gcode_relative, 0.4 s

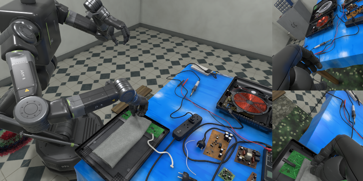R 484 -323 46, -6 -7 -100, 71 70 -9, 0, tips 15 37 125, 20 51 126, 4 50 126, -12 47 122, -27 49 109. L 435 -23 280, 16 -7 -99, -93 33 -17, 28, tips 15 -25 124, 21 -68 125, 4 -68 125, -12 -69 122, -28 -71 109. Camera 428 -914 667, 8 77 -63, 99 -10 0

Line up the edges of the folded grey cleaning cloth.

T1 G91 G1 X2.2 Y5.0 Z-7.3
